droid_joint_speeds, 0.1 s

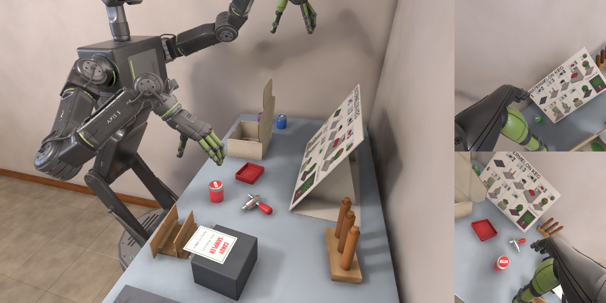R joints 41 56 -20 117 59 -90 26, 472 -295 182, -1 0 -100, 98 18 -1, 96, tips 15 -12 123, 21 106 124, 4 106 125, -13 107 122, -28 104 102. L joints 105 5 -42 49 42 -104 27, 624 101 448, 0 1 -100, -100 0 0, 96, tips 15 12 123, 21 -106 124, 4 -106 125, -13 -107 122, -28 -104 102. Torso joints 449. Base. Camera 806 -853 571, -35 78 -51, 92 38 -5

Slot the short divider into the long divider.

[0.00, 0.00, 0.00, 0.01, 0.00, 0.00, 0.01, 0.00, 0.000, 0.000, 0.000, 0.000, 0.000, 0.000, 0.000, 0.000, 0.000, 0.000, 0.000, 0.000, 0.000, 0.000, 0.000, 0.00, 0.01, 0.00, 0.02, 0.00, -0.01, 0.00, 0.00, 0.000, 0.000, 0.000, 0.000, 0.000, 0.000, 0.000, 0.000, 0.000, 0.000, 0.000, 0.000, 0.000, 0.000, 0.000, 0.000, 0.083, -0.029, -0.47]
